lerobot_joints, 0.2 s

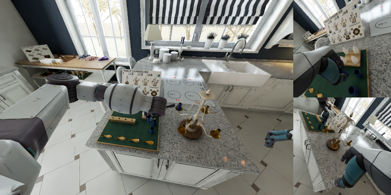R joints 118 107 -111 119 102 -57 -33, 426 -523 244, 0 0 -100, 77 64 0, 69, tips 22 13 154, 30 103 155, 6 102 155. L joints 90 37 -101 121 44 -102 125, 579 95 134, 0 0 -100, -77 -63 0, 18, tips 22 -38 153, 30 -76 154, 6 -78 154. Torso joints 556. Base. Head 13 40. Camera 129 19 697, 75 17 -64, 22 -98 0
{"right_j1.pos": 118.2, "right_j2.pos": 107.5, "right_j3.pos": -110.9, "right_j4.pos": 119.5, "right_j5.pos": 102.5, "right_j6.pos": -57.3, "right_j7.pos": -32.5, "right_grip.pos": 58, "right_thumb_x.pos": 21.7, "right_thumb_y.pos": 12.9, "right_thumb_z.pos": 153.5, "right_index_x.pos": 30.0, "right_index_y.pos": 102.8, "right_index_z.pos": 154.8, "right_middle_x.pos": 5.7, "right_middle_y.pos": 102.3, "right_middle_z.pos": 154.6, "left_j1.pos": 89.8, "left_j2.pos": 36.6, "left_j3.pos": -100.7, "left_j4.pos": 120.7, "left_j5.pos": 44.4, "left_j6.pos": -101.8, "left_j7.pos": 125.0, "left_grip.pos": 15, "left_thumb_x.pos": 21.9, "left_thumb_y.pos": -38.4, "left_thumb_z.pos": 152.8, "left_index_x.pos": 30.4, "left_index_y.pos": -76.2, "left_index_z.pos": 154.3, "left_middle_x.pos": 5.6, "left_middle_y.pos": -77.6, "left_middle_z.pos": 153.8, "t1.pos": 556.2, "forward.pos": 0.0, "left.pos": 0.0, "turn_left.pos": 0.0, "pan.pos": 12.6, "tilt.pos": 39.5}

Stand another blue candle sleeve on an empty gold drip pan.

{"right_j1.pos": 118.2, "right_j2.pos": 107.6, "right_j3.pos": -110.9, "right_j4.pos": 119.5, "right_j5.pos": 102.5, "right_j6.pos": -57.3, "right_j7.pos": -32.5, "right_grip.pos": 58, "right_thumb_x.pos": 21.8, "right_thumb_y.pos": 12.4, "right_thumb_z.pos": 153.5, "right_index_x.pos": 29.9, "right_index_y.pos": 103.1, "right_index_z.pos": 154.7, "right_middle_x.pos": 5.7, "right_middle_y.pos": 102.4, "right_middle_z.pos": 154.7, "left_j1.pos": 92.1, "left_j2.pos": 31.9, "left_j3.pos": -99.6, "left_j4.pos": 122.6, "left_j5.pos": 46.0, "left_j6.pos": -103.1, "left_j7.pos": 122.7, "left_grip.pos": 3, "left_thumb_x.pos": 22.6, "left_thumb_y.pos": -47.9, "left_thumb_z.pos": 150.1, "left_index_x.pos": 29.7, "left_index_y.pos": -69.6, "left_index_z.pos": 152.3, "left_middle_x.pos": 6.4, "left_middle_y.pos": -74.9, "left_middle_z.pos": 152.9, "t1.pos": 556.0, "forward.pos": -0.1, "left.pos": 0.2, "turn_left.pos": 0.0, "pan.pos": 12.4, "tilt.pos": 39.5}
